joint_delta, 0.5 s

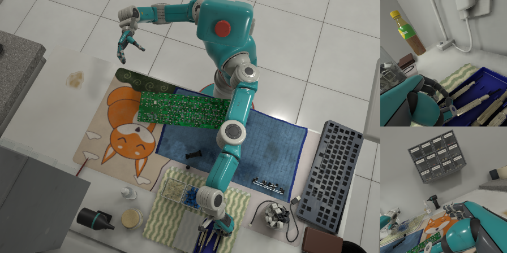R joints 57 43 -13 111 -75 53 -129, 391 -71 887, -21 97 -12, 96 23 15, 63, tips 10 -8 81, 14 69 82, 3 70 83, -8 70 80, -19 69 68. L joints 114 56 -94 18 -130 75 -74, 370 567 770, 36 28 -89, 66 -75 3, 0, tips 13 -23 72, 13 -35 74, 4 -29 44, -7 -27 39, -14 -26 36. Torso joints 102. Camera 444 505 1749, -13 -29 -95, -91 42 0

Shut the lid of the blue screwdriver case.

L500498500497500499499507t499503500i498492499m500500504r500500502l500500501
